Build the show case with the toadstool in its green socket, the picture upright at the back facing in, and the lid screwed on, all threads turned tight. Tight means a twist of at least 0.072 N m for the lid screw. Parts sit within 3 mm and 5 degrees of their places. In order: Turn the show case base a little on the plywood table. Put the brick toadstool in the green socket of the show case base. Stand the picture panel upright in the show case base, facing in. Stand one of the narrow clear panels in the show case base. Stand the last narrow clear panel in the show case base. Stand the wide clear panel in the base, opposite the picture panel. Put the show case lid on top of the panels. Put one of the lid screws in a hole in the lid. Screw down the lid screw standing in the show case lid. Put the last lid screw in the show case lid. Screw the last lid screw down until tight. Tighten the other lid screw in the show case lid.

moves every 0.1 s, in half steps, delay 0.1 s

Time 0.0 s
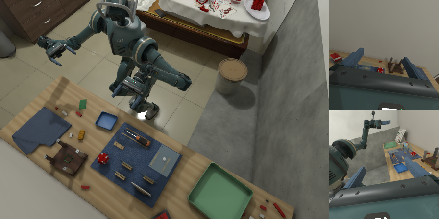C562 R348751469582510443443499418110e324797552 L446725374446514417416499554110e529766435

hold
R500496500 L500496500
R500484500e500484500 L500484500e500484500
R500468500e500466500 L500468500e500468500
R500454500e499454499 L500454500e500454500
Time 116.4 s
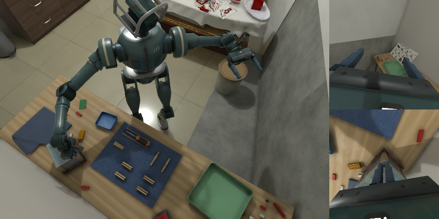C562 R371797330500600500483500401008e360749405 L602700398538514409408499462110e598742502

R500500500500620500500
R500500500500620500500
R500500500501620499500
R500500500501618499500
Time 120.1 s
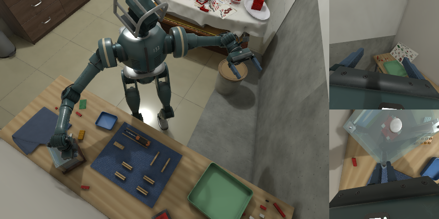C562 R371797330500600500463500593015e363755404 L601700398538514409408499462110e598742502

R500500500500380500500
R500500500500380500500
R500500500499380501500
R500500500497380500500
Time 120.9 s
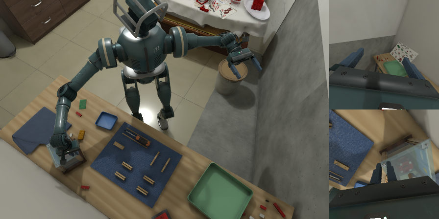C562 R371797330500600500415500447015e360750404 L601700398538514409408499462110e598742502

R500498500500380500500
R500500500500380500500
R500500500499380501500
R500500500499382501500
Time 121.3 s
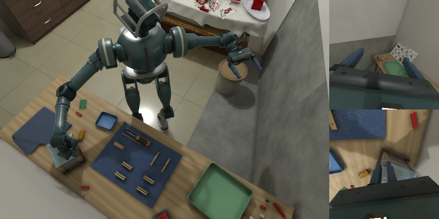C562 R371797330500600500487500401015e359748405 L602700398538514409408499462110e598742502

R500500500500382500500
R500500500500380500500
R500500500500380500500
R500500500500388500500
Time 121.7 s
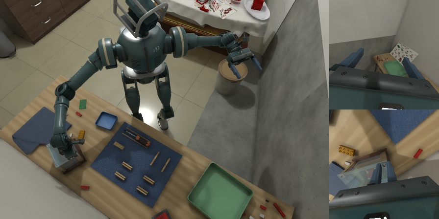C562 R371797330500600500568500426015e359747405 L601700398538514409408499462110e598742502

R500500500500430500500
R500500500500474500500
hold
hold
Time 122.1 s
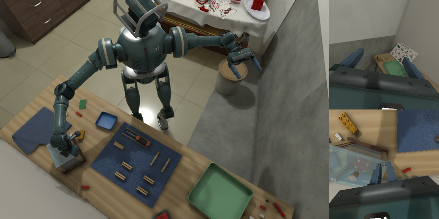C562 R371797330500600500592500461015e359746405 L601700398538514409408499462110e598742502

R500500500500500500500
hold
R500500500500506500485
R500500500500518500500
R500502500500546500500
R500502500501582499500
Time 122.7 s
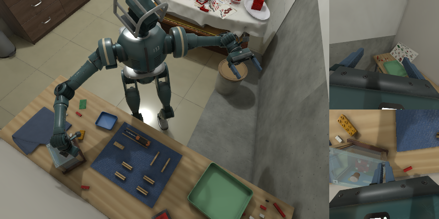C562 R371797330500600500585500447008e359746405 L602700398538514409408499462110e598742502

R500502500501608499500e505512497
R500500500500618500500
R500500500500620500500
R500500500500620500500
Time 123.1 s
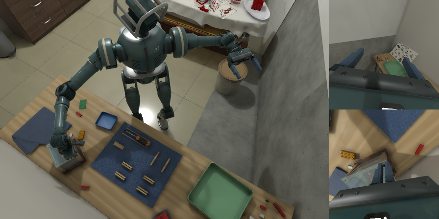C562 R371797330500600500518500402008e359748405 L601700398538514409408499462110e598742502

R500500500500620500500
R500500500501620499500
R500500500501620499500
R500500500500620500500
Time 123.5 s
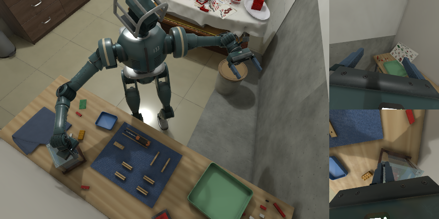C562 R371797330500600500436501423008e360749404 L601700398538514409408499462110e598742502

R500500500500618500500e506514500
R500500500500620500500
R500500500501620499500
R500500500501620499500
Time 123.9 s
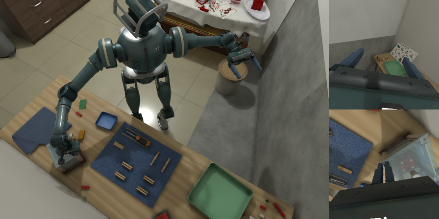C562 R371797330500600500400500500008e361752404 L601700398538514409408499462110e598742502

R500500500501620499500
R500500500500620500500
R500500500500618500500
R500500500500620500500e510516498
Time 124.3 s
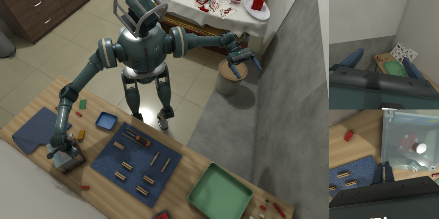C562 R371797330500600500436500577008e362754404 L601700398538514409408499462110e598742502

R500500500501620499500
R500500500501620499500
R500500500500620500500
R500500500500618500500
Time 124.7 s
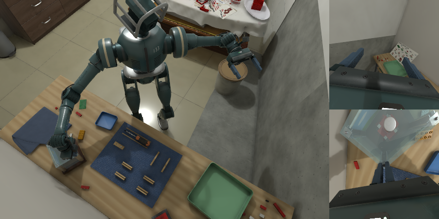C562 R371797330500600500518500598008e364757404 L602700398538514409408499462110e598742502

R500500500500618500500
R500500500500620500500e517518496
R500500500500594500500
R500500500500546500500
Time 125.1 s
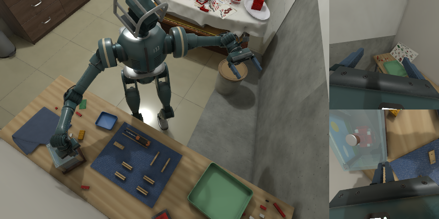C562 R371797330500600500583500555008e367760403 L602700398538514409408499462110e598742502

hold
R500500500500502500500
hold
hold
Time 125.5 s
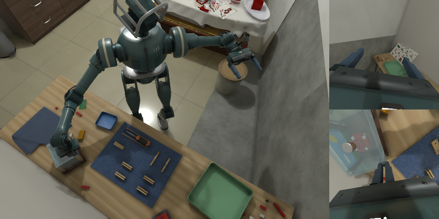C562 R371797330500600500587500550008e367760403 L602700398538514409408499462110e598742502

R500500500500488500510
R500500500500470500508
R500500500500438500500
R501500499500408500500
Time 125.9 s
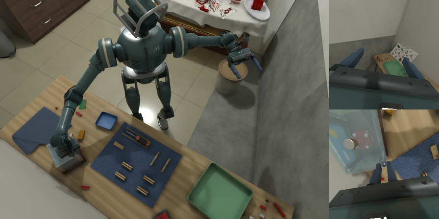C562 R371797330500600500573500569016e366759403 L601700398538514409408499462110e598742502

R500500500500392500500
R500500500500388500500
R500500500500388500500
R500498500500388500500
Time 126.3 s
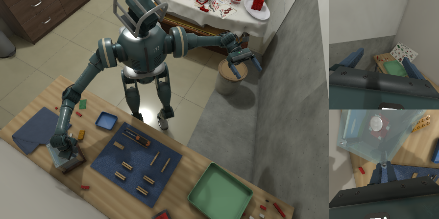C562 R371797330500600501501499600016e364756404 L601700398538514409408499462110e598742502

R500500500499388499500
R500500500499388499500e493494502
R500500500500388500500
R500500500499388501500
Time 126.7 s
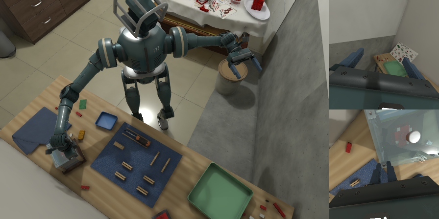C562 R371797330500600501427500569016e362754404 L601700398538514409408499462110e598742502

R500500500499388501500
R500500500500388500500
R500500500500390500500
R500500500500390500500
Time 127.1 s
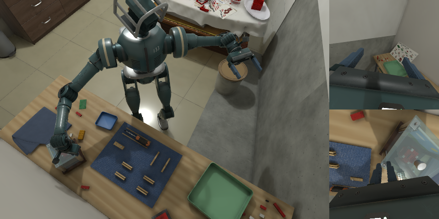C562 R371797330500600501400500494016e361751404 L602700398538514409408499462110e598742502

R500500500499388499500
R500500500500388500500
R500500500500388500500
R500498500500390500500
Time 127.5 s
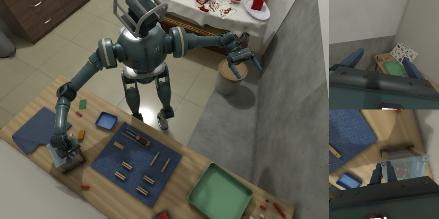C562 R371797330500600501436500423016e360749404 L601700398538514409408499462110e598742502

R500500500499390499500
R500500500499388499500
R500500500500386500500
R500500500499388501500
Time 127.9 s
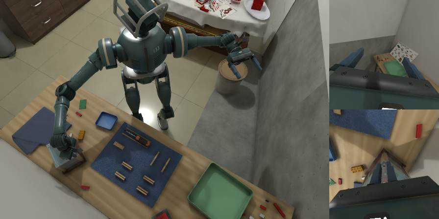C562 R371797330500600500512500401016e359748404 L601700398538514409408499462110e598742502

R500500500499388501500
R500500500500388500500
R500500500500388500500
R500500500500396500500
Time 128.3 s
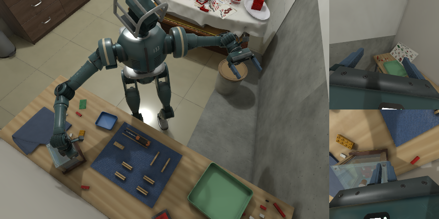C562 R371797330500600500581500441016e359746405 L602700398538514409408499462110e598742502

R500500500500434500500
R500500500500474500500
hold
hold
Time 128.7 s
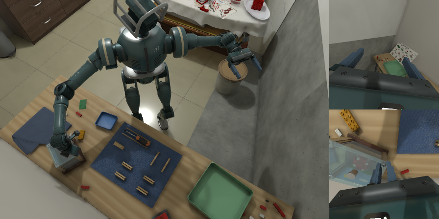C562 R371797330500600500595500468016e358746405 L602700398538514409408499462110e598742502

hold
hold
R500502500
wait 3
R500500500500512500485e503508500
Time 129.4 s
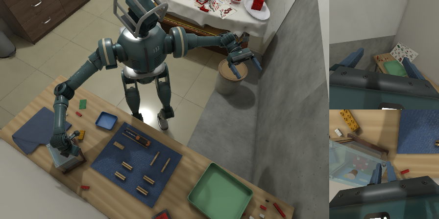C562 R371797330500600500595500468016e358746405 L601700398538514409408499462110e598742502

R500500500500530500500
R500502500500562500500
R500502500500592500500
R500502500501608499500
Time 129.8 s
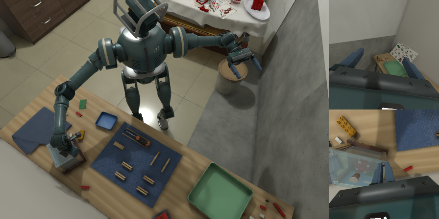C562 R371797330500600500579500439008e359747405 L602700398538514409408499462110e598742502

R500502500501612499500
R500502500500614500500
R500502500500612500500
R500500500501610499500
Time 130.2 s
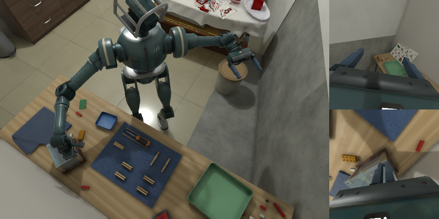C562 R371797330500600500509500400008e359748405 L602700398538514409408499462110e598742502

R500500500501612499500
R500500500500614500500
R500500500501612501500e507514501
R500500500500610500500
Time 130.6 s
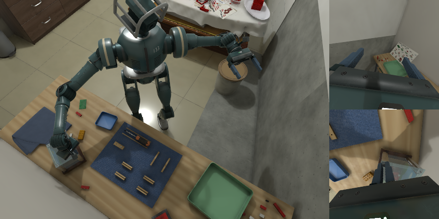C562 R371797330500600500434500425008e360750404 L602700398538514409408499462110e598742502

R500500500500612500500
R500500500501612499500
R500500500501612499500
R500500500500612500500
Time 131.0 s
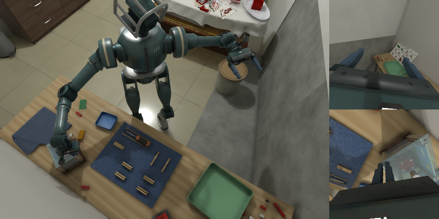C562 R371797330500600500400500497008e361752404 L601700398538514409408499462110e598742502

R500500500500612500500
R500500500500612500500
R500500500500612500500
R500500500501612499500e511516497
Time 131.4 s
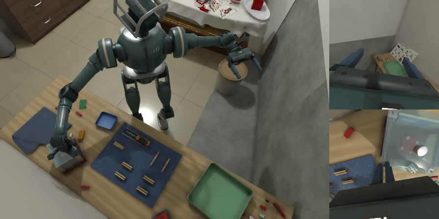C562 R371797330500600500430500571008e362754404 L601700398538514409408499462110e598742502

R500500500501612499500
R500500500500612500500
R500500500500612500500
R500500500500612500500
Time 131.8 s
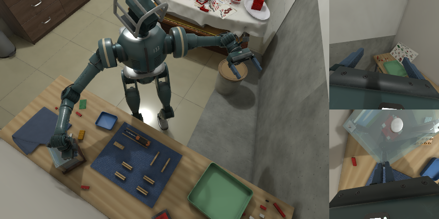C562 R371797330500600500504500600008e364757404 L602700398538514409408499462110e598742502

R500500500501610499500
R500500500501612499500
R500500500500604500500e515516495
R499500499500568500500
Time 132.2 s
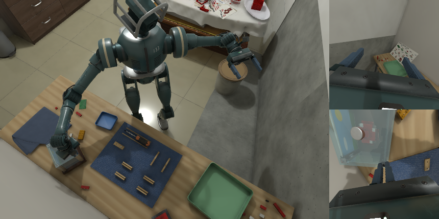C562 R371797330500600500575500566008e366759403 L602700398538514409408499462110e598742502

hold
hold
R500500500500500500500
hold
hold
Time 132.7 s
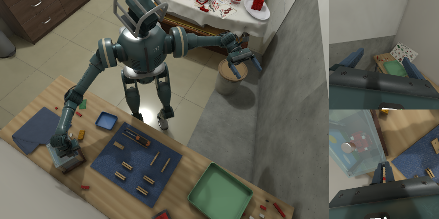C562 R371797330500600500587500549008e367760403 L601700398538514409408499462110e598742502

R499500499500500500510
hold
hold
hold
hold
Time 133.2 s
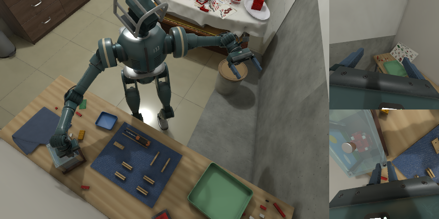C562 R371797330500600500587500549018e367760403 L602700398538514409408499462110e598742502

hold
R503482500500498500500
R504464498500494500500
R515460492500480500500
R526468486500466500500
